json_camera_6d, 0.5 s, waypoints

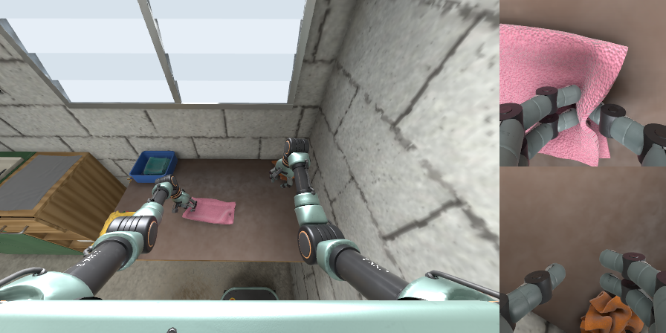R 136 74 787, -14 60 79, -69 -63 36, 30, tips 0 -24 145, 12 23 146, -12 23 146. L -322 226 906, 19 64 75, -98 4 21, 2, tips 0 9 142, 12 -9 144, -12 -9 144. Base. Head 0 50. Camera 858, 0 -64 -77
{"right": {"position": [0.136, 0.074, 0.787], "rotation": [-0.708, 0.495, -0.504, -0.693, -0.626, 0.359], "gripper": 0.030, "thumb": [0.000, -0.024, 0.145], "index": [0.012, 0.023, 0.146], "middle": [-0.012, 0.023, 0.146]}, "left": {"position": [-0.322, 0.226, 0.906], "rotation": [-0.108, 0.768, -0.632, -0.976, 0.038, 0.213], "gripper": 0.002, "thumb": [0.000, 0.009, 0.142], "index": [0.012, -0.009, 0.144], "middle": [-0.012, -0.009, 0.144]}, "base": [0.000, 0.000, 0.000], "head": [0.001, 0.874]}

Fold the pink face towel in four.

{"right": {"position": [0.136, 0.073, 0.787], "rotation": [-0.708, 0.494, -0.504, -0.693, -0.625, 0.359], "gripper": 0.030, "thumb": [0.000, -0.024, 0.145], "index": [0.012, 0.023, 0.146], "middle": [-0.012, 0.023, 0.146]}, "left": {"position": [-0.315, 0.229, 0.907], "rotation": [-0.108, 0.768, -0.632, -0.972, 0.053, 0.230], "gripper": 0.000, "thumb": [0.000, -0.011, 0.131], "index": [0.012, 0.006, 0.137], "middle": [-0.012, 0.007, 0.138]}, "base": [0.000, 0.000, -0.001], "head": [0.001, 0.872]}
